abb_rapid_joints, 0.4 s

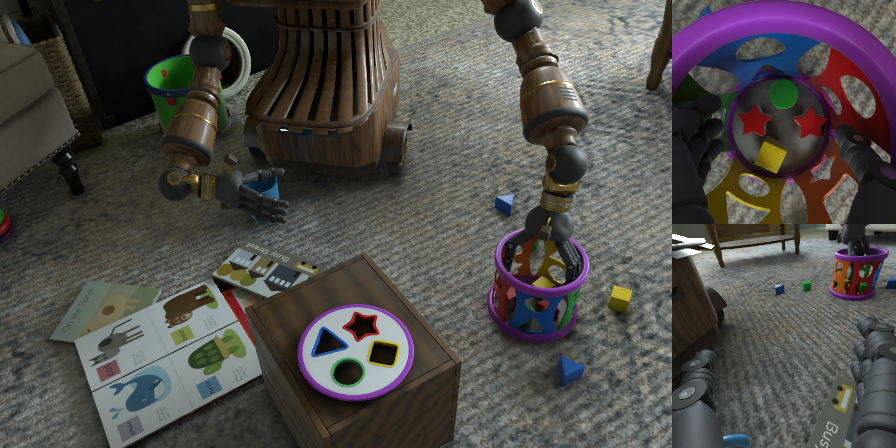R joints 7 -3 59 66 -102 -29, 360 -1 181, -36 90 -24, 93 37 0, 126, tips 0 -75 145, 23 74 147, 0 74 147, -23 74 147. L joints -5 43 63 67 -46 44, 448 580 119, 41 -10 -91, -25 -97 0, 106, tips 0 59 146, 23 -63 145, 0 -64 145, -23 -66 144. Torso joints 238. Camera 1370 489 1070, -70 -25 -67, -27 96 -8
T_ROB_R: MoveAbsJ [7.0,-2.6,58.9,65.9,-102.1,-28.9], vmax, fine, tool0;
T_ROB_R: g_MoveTo 126.1;
T_ROB_R: Set_thumb [0.0,-75.3,145.1];
T_ROB_R: Set_index [23.0,73.7,146.7];
T_ROB_R: Set_middle [0.0,73.7,146.7];
T_ROB_R: Set_ring [-23.0,73.7,146.7];
T_ROB_L: MoveAbsJ [-5.3,42.7,62.9,67.3,-46.0,44.4], vmax, fine, tool0;
T_ROB_L: g_MoveTo 105.7;
T_ROB_L: Set_thumb [0.0,58.9,146.3];
T_ROB_L: Set_index [23.0,-63.5,144.7];
T_ROB_L: Set_middle [0.0,-64.4,144.7];
T_ROB_L: Set_ring [-23.0,-66.2,144.1];
Set_torso [237.8];

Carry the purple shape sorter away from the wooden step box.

T_ROB_R: Set_index [23.0,73.6,146.8];
T_ROB_R: Set_middle [0.0,73.6,146.8];
T_ROB_L: MoveAbsJ [-5.3,42.8,62.8,67.3,-46.0,44.3], vmax, fine, tool0;
T_ROB_L: g_MoveTo 120.2;
T_ROB_L: Set_thumb [0.0,67.9,145.2];
T_ROB_L: Set_index [23.0,-69.4,144.7];
T_ROB_L: Set_middle [0.0,-71.7,144.7];
T_ROB_L: Set_ring [-23.0,-71.3,144.3];
